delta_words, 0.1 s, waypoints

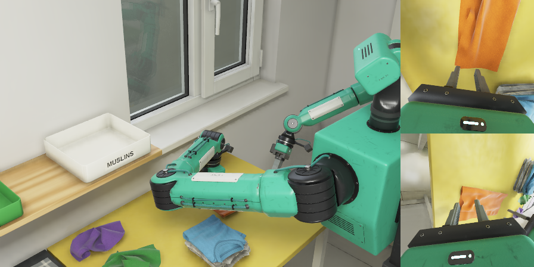R 281 1078 1585, -36 82 -44, -31 -55 -77, 36. L 35 1065 1465, -1 100 0, 55 1 -84, 36. Base. Camera 1907, 0 49 87, 100 0 0

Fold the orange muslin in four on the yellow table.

R left 1 up 3 near 9 tipaway 11 ccw 16 tipright 1 L right 18 down 2 near 28 ccw 1 B500500500
